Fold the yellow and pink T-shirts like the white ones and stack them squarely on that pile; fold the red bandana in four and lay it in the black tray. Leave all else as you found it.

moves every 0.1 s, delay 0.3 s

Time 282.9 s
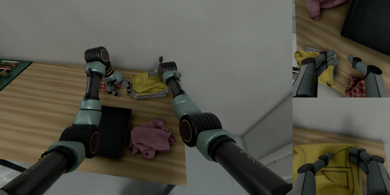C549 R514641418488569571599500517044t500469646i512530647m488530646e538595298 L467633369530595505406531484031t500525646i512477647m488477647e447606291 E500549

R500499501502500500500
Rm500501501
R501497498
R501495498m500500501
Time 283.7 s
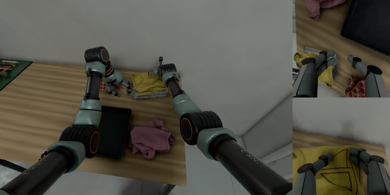C549 R514641420487565575599500517044t500469646i512530647m488531647e538594298 L467633369530595505406531484031t500525646i512477647m488477647e447606291 E500549

R500486498
R500484498
R500483498
R501483498
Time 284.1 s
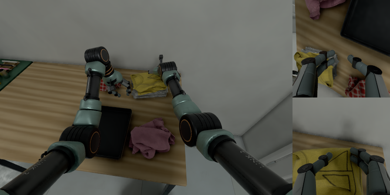C549 R514637420488564576599500517044t500469646i512530647m488530647e538595297 L467633369530595505406531484031t500525646i512477647m488477647e447606291 E500549

R500483497
R500489497
R500495498
hold
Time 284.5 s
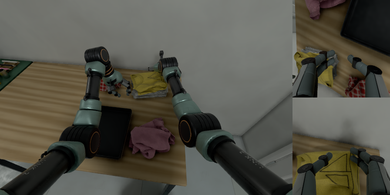C549 R514631420487564576599500517044t500469646i512530647m488530647e537596297 L467633369530595505406531484031t500525646i512477647m488477647e447606291 E500549

hold
hold
hold
R501498498
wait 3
R502498488494500499500t500501500i500499500m500498500
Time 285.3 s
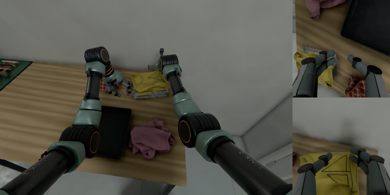C549 R514628420487564576599500517044t500469646i512530647m488530647e537596297 L467633369530595505406531484031t500525646i512477647m488477647e447606291 E500549

R503497478488500499500m500499500
R503497474486500498500t500505499i500497499m500496499
R504498475487500498500t500502500i500498500m500497500
R504498477487500498500t500504499i500497500m500496499
R503498479488500499500t500501500m500499500
